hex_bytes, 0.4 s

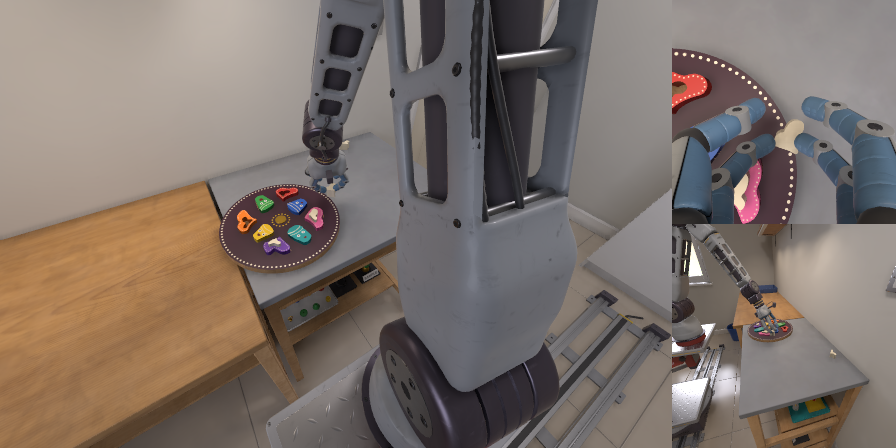R -21 427 579, 1 87 48, 99 -9 14, 30, tips 18 -23 146, 18 23 147, -18 17 147, -18 -16 147. Camera 517, 0 72 70, 100 0 0

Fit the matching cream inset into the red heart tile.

97A431880644763CEAC29800800800800800800800800800800800800
